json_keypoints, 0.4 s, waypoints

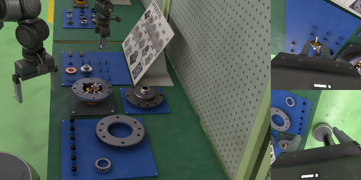R 419 -359 312, 0 0 -100, -73 -69 0, 110. L 554 388 121, 0 0 -100, 33 -94 0, 35. Base. Camera 707 -1318 987, 2 83 -55, 100 3 9
{"right": {"points": [418.9, -359.2, 431.7, 466.2, -314.5, 311.8, 372.0, -404.1, 311.7]}, "left": {"points": [554.1, 388.1, 240.9, 563.5, 362.1, 120.9, 545.4, 414.0, 120.9]}, "base": [0.0, 0.0, 0.000]}

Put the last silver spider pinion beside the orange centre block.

{"right": {"points": [419.8, -359.8, 431.6, 467.2, -315.1, 311.7, 372.9, -404.6, 311.5]}, "left": {"points": [545.9, 305.9, 249.5, 566.2, 290.4, 129.5, 526.2, 321.9, 129.5]}, "base": [0.1, 0.0, 0.000]}
